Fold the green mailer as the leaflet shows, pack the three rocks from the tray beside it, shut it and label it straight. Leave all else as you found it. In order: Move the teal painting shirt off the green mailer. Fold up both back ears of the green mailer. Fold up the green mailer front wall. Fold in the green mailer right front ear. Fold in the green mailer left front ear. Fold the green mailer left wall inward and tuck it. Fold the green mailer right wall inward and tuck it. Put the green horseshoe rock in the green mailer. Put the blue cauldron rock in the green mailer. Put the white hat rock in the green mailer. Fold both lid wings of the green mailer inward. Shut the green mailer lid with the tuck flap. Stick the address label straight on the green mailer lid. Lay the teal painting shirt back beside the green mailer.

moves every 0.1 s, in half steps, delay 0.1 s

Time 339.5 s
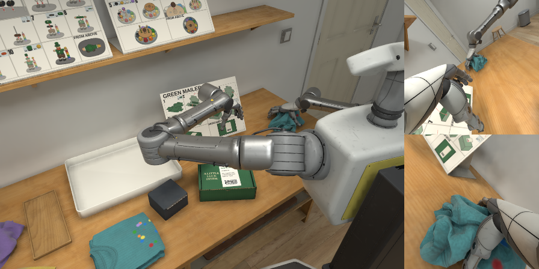C538 R610738576500600500416500555104t506462616i525639615m507639615r488640611e690674498 L530690513507600506428509431099t509506634i525391635m506391636r489391631e462642419

R501494498t500505504i500495505m500495505r500495504
R501494498t500504505i500494505m500495504r500495504
R502494499t500505505i500494504m500495504r500495504
R502494499t500505504i500494504m500495504r500496504
R501494498t500504503i500495504m500495504r500495504
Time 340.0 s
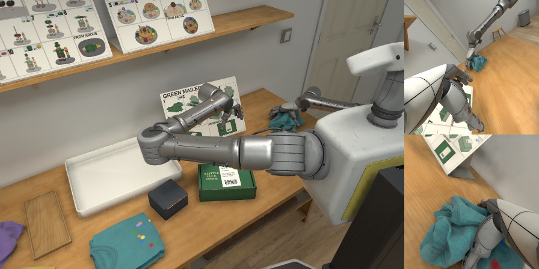C538 R610737576500600500416500555104t506470623i525631623m506631623r488632619e690674498 L530690513507600506428509431099t509506634i525391635m506391636r489391631e462642419

R501494498m500495504r500495504
R501494498t500502501i500496503m500495504r500495504
R501494496i500495503m500495503r500495504
R501494496t500502500i500495503m500495503r500494504
R502494499t501504500i500496503m500495503r500494504
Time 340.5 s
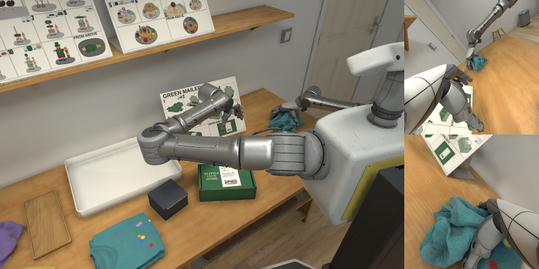C538 R610736576500600500416500555104t507475626i525624628m506623629r489624625e690673498 L530690513507600506428509431099t509506634i525391635m506391636r489391631e462642419

R502494499t501505501i500496503m500495503r500494503
R502494499t501505502i500496503m500495503r500494503
R501494498t501505503i500494503m500495503r500494502
R501494498t500505503i500494503m500495502r500495502
R501494498t500505503i500494503m500495501r500496501
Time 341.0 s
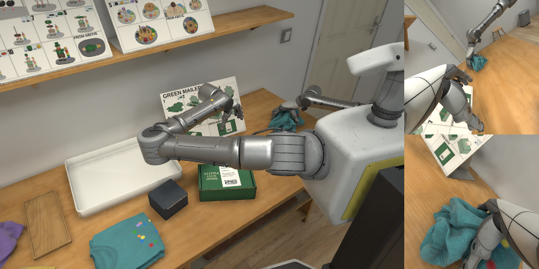C538 R610735576500600500416500555104t508482628i525617633m506615634r489615630e691673498 L530690513507600506428509431099t509506634i525391635m506391636r489391631e462642419

Rt500504503i500495502m500495501r500496500
Rt500504503i500495501m500496501r500495500
R502496499t501505502i500497500m500495500r500495500
Rt501507502m500496500r500495500
Rt501506501m500496499r500495500
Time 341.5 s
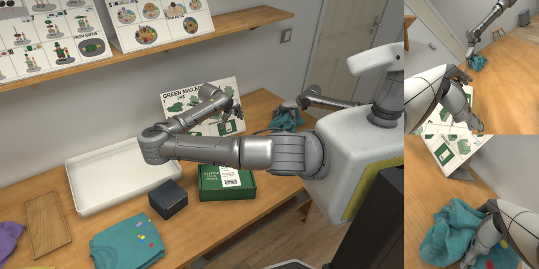C538 R610734576500600500416500555102t509488632i524605637m506608636r489607631e691673498 L530690513507600506428509431099t509506634i525391635m506391636r489391631e462642419

Ri501504498m500495500r500495500
R501496496i501504498m500495500r500495500
Rt501503500i501504498m500494500r500495500
Rt501505500i500509497m500495500r500495500
R501498498t501506500m500495500r500495500
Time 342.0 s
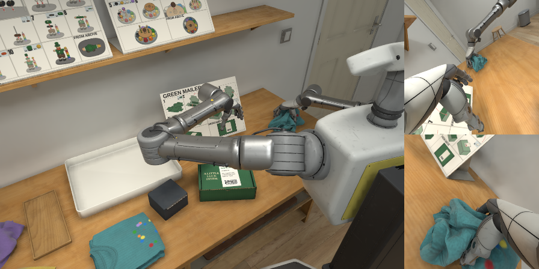C538 R611734576500600500416500555090t510495634i525603637m506600635r489599631e691672498 L530690513507600506428509431099t509506634i525391635m506391636r489391631e462642419

Rt501505500m500495500r500495500
Rt501505500m500495500r500495500
Rt501506500m500495500r500495500
Rt501506500m500495500r500495500
Rt501506500m500495500r500495500
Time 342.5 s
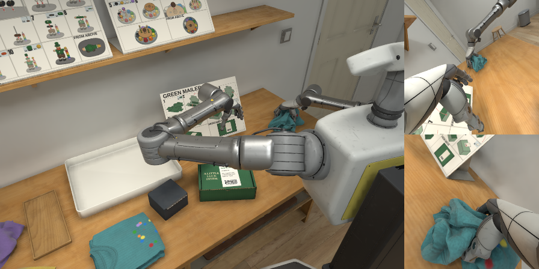C538 R610734576500600500416500555080t511504634i524607636m506592635r489591631e691672498 L530690513507600506428509431099t509506634i525391635m506391636r489391631e462642419

Rt501506500m500495500r500495500
Rt501505500m500495500r500495500
Rt501505500m500495500r500495500
Rt501505500m500495500r500495500
Rt501505500m500495500r500495500
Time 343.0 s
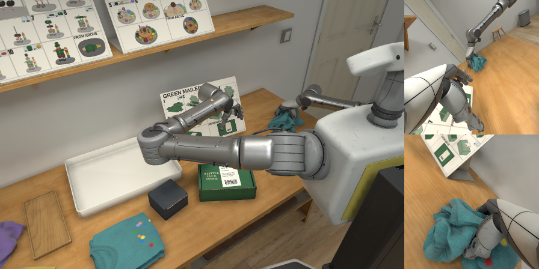C538 R610734576500600500416500555069t512511634i524607636m506585635r489584631e691672498 L530690513507600506428509431099t509506634i525391635m506391636r489391631e462642419

Rt501505501m500495500r500495500
Rm500495500r500495500
Rt501504500m500495500r500495500
Rm500495500r500495500
Rt501504500m500495500r500495500
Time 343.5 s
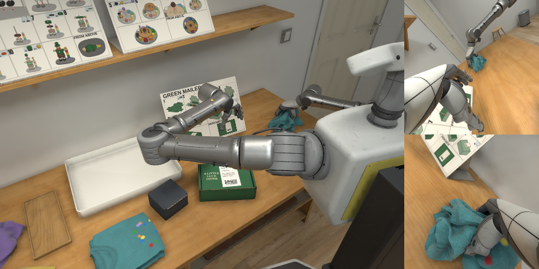C538 R610734576500600500416500555060t513516634i524607636m506577635r489576631e691672498 L530690513507600506428509431099t509506634i525391635m506391636r489391631e462642419

Rt501504500m500495500r500495500
Rm500495500r500495500
Rt501504500m501494500r500495500
Rt501504500m501494500r500494500
Rt501504500m500494500r500494500
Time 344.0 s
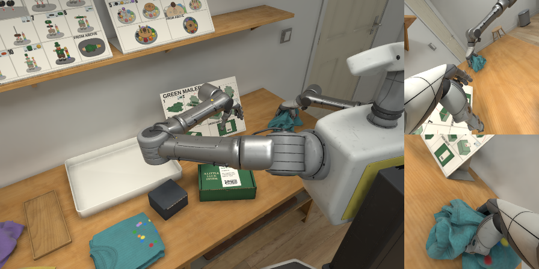C538 R610734576500600500416500555053t514520634i524607636m506570636r489569632e691672498 L530690513507600506428509431099t509506634i525391635m506391636r489391631e462642419

Rt501505500m500494500r500494500
Rm500493500r500494499
Rt501505500m500493499r500493499
Rt501506500m500493499r499494499
Rm500493499r499494500
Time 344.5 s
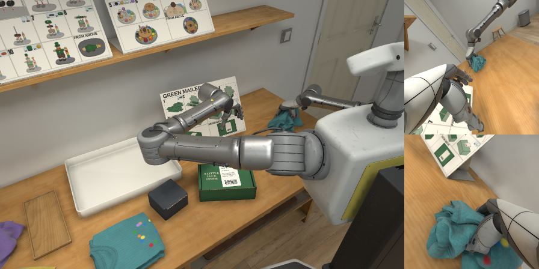C538 R610734576500600500416500555046t514523635i524607636m507562636r489562632e691672498 L530690513507600506428509431099t509506634i525391635m506391636r489391631e462642419

R501494498t501504499m500493499r500494500
R501488498t500502500m500492499r500494500
R502476499t501506499i500504499m499496498r500502500
R502466499t502518496i500497500m499495496r500523499
R501450498t503530492i500490502m499492495r500522499
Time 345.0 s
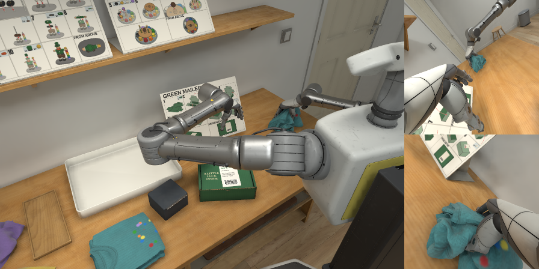C538 R610732576500600500416500555044t514522635i524608636m507556637r488556632e691672499 L530690513507600506428509431099t509506634i525391635m506391636r489391631e462642419

R501436496t503532490i500486503m499489495
R501426496t503527491i500489502m499487494
R501426498t502523492m499484493r501500500
R501450498t502521492i500497500r500499500
R501478498t502521492i500499500
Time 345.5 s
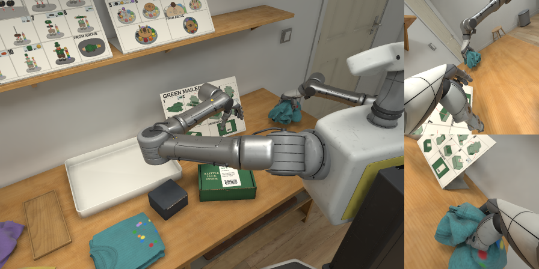C538 R610716576500600501416500555025t516537632i524593639m507562638r489578632e695665501 L530690513507600506428509431099t509506634i525391635m506391636r489391631e462641418

Rt502521492i500499500r500499500
Rt502521492m498482492
Rt502521492i500499500r500499500
Rt502521492i500499500
Rt502521492
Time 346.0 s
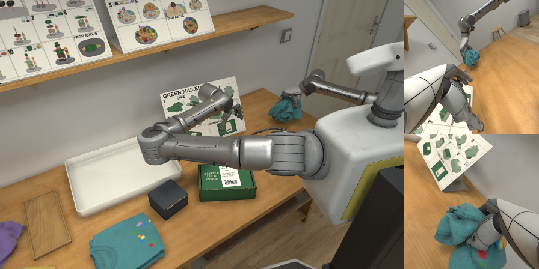C538 R610713576500600500416500555024t517537632i524592639m507563639r489577632e695664501 L530690513507600506428509431099t509506634i525391635m506391636r489391631e462642419

R499494475500498500500t502521492m499481491r500499500e509496498
R494486438500494500500t502521492
R492482411500492500500t502521492
R488486399500490500500t502521492i500499500
R486490401498490499500t502521492
